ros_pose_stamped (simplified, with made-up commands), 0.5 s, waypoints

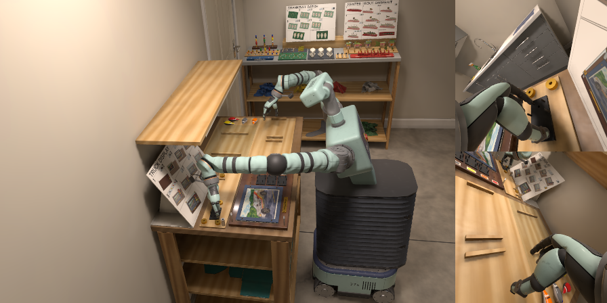R 482 -219 109, 0 0 -100, 82 58 0, 42, tips 13 2 105, 12 76 106, 5 37 62. L 634 495 26, 0 0 -100, 50 -87 0, 34, tips 12 -7 104, 12 -70 105, 6 -37 58. Base. Camera 222 1670 1085, 23 -82 -53, -97 -21 -10
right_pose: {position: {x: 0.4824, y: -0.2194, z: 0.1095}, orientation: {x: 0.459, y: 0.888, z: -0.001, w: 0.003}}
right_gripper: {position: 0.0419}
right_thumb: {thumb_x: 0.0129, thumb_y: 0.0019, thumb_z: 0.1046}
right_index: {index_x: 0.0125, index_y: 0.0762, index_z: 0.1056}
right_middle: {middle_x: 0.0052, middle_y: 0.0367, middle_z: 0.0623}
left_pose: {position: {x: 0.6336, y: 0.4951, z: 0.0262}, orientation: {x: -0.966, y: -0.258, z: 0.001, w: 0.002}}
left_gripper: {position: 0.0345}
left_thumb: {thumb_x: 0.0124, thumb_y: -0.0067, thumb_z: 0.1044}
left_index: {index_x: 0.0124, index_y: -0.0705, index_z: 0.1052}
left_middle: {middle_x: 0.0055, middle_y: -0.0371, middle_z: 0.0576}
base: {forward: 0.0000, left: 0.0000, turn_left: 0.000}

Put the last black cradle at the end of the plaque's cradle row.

right_pose: {position: {x: 0.4826, y: -0.2200, z: 0.1092}, orientation: {x: 0.458, y: 0.889, z: -0.001, w: 0.003}}
right_gripper: {position: 0.0418}
right_thumb: {thumb_x: 0.0127, thumb_y: 0.0023, thumb_z: 0.1046}
right_index: {index_x: 0.0126, index_y: 0.0758, index_z: 0.1056}
right_middle: {middle_x: 0.0052, middle_y: 0.0367, middle_z: 0.0624}
left_pose: {position: {x: 0.6231, y: 0.4724, z: 0.0562}, orientation: {x: -0.995, y: -0.099, z: -0.003, w: 0.003}}
left_gripper: {position: 0.0199}
left_thumb: {thumb_x: 0.0126, thumb_y: -0.0107, thumb_z: 0.1044}
left_index: {index_x: 0.0127, index_y: -0.0664, index_z: 0.1052}
left_middle: {middle_x: 0.0055, middle_y: -0.0371, middle_z: 0.0582}
base: {forward: 0.0002, left: -0.0003, turn_left: 0.000}
